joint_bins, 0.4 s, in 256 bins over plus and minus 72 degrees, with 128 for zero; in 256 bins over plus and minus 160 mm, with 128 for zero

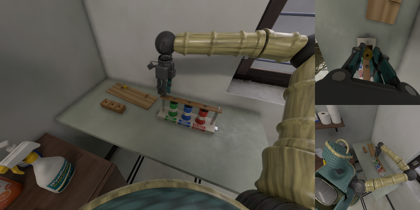R joints 118 50 74 118 -72 -87 -154, 628 -174 1073, 0 -1 -100, 64 -77 1, 24. Torso joints 610. Base. Head -13 44. Camera 130 -20 1463, 71 -17 -69, -23 -97 0

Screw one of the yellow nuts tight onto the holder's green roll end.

127 128 127 128 127 129 128 46 128 128 128 128 128 128
